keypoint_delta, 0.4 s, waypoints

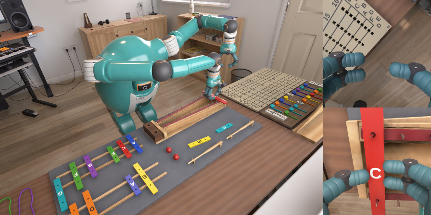R 257 596 934, 11 99 7, -82 13 -56, 16, tips 0 -18 130, 12 15 131, -12 15 131. L 357 489 1102, 0 100 0, -95 0 31, 28, tips 0 23 129, 12 -22 130, -12 -22 130. Base. Camera 662, -4 57 82, 100 7 0

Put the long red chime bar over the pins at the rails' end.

R500499500505499502496500496t500497500i500503500m500503500 L500500500t500499500i500500500m500500500 B500500500
